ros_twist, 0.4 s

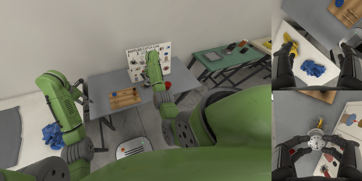R 573 -286 73, 0 0 -100, 95 33 0, 27, tips 18 -23 130, 18 21 130, -18 20 130, -18 -21 130. L 483 235 196, 26 3 -97, -76 -61 -22, 126, tips 18 74 147, 18 -74 147, -18 -74 147, -18 74 147. Base. Head -17 57. Camera 100 -21 736, 51 -16 -84, -30 -95 0

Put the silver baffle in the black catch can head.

right_twist: {linear: {x: 0.000, y: -0.001, z: -0.025}, angular: {x: 0.00, y: 0.00, z: 0.00}}
right_gripper: {position: 0.012}
right_thumb: {thumb_x: 0.000, thumb_y: 0.000, thumb_z: 0.000}
right_index: {index_x: 0.000, index_y: 0.000, index_z: 0.000}
right_middle: {middle_x: 0.000, middle_y: 0.000, middle_z: 0.000}
right_ring: {ring_x: 0.000, ring_y: 0.000, ring_z: 0.000}
left_twist: {linear: {x: 0.000, y: 0.000, z: 0.000}, angular: {x: 0.00, y: 0.00, z: 0.00}}
left_gripper: {position: 0.126}
left_thumb: {thumb_x: 0.000, thumb_y: 0.000, thumb_z: 0.000}
left_index: {index_x: 0.000, index_y: 0.000, index_z: 0.000}
left_middle: {middle_x: 0.000, middle_y: 0.000, middle_z: 0.000}
left_ring: {ring_x: 0.000, ring_y: 0.000, ring_z: 0.000}
cmd_vel: {linear: {x: 0.000, y: 0.000}, angular: {z: 0.000}}
head: {pan: 0.00, tilt: 0.00}
